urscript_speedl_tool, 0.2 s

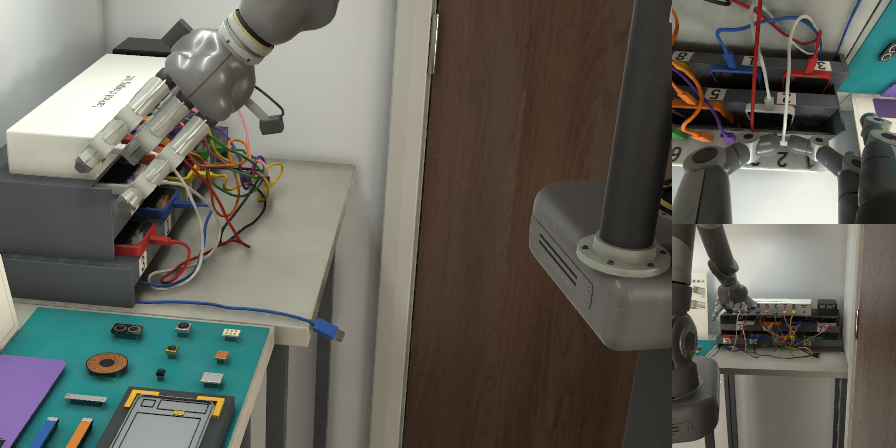R -216 410 1166, -68 73 7, -10 1 -99, 8, tips 0 -17 158, 30 106 172, 0 14 160, -30 99 174. Base. Camera 1415, 2 39 92, 100 -4 0

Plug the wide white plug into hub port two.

speedl(in_tool([0.027, -0.002, -0.028, 0.00, 0.00, 0.00]), a=5)
rq_move(255)
set_thumb([0.000, -0.065, 0.035])
set_index([0.000, 0.010, -0.005])
set_middle([0.000, 0.100, 0.055])
set_ring([0.000, 0.013, -0.002])
set_base([0.000, 0.000, 0.00])
